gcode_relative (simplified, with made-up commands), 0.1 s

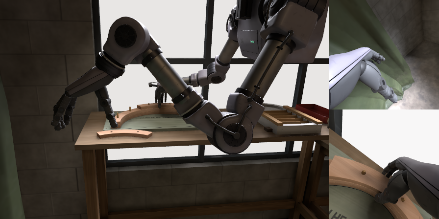R 411 -688 56, 1 1 -100, 19 -98 -1, 59, tips 15 10 125, 24 83 126, 5 83 125, -14 83 122, -35 82 109. L 529 328 291, 0 0 -100, -100 0 0, 96, tips 15 12 123, 26 -105 124, 5 -106 125, -16 -106 122, -40 -102 103. Base. Camera 340 886 493, 2 -96 -29, -100 -2 1

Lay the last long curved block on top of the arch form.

T1 G91 G1 X0.1 Y0.2 Z9.4 A0.0 B0.0 C0.0 S67.9
T1 M100 (thumb) 0.0 -2.5 0.0
T1 M100 (index) 1.0 3.2 0.0
T1 M100 (middle) 0.0 3.2 0.0
T1 M100 (ring) -1.0 3.1 0.0
